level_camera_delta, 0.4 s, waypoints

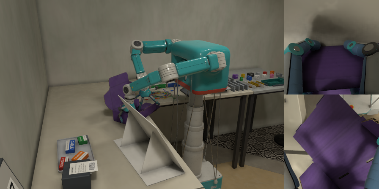R 28 674 1694, 16 95 27, -53 31 -79, 126, tips 0 -104 100, 101 0 103, 0 101 103, -104 0 101. L -99 699 1449, -9 100 -1, -98 -10 -17, 56, tips 0 36 124, 34 0 124, 0 -34 122, -36 0 124. Base. Camera 1538, 0 34 94, 100 1 0

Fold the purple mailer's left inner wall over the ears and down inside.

R492501487501500500500t500500500i504500496m500503497r499500499 L500500500500500500498t500498500i499501499m500500501r502501500 B500500500
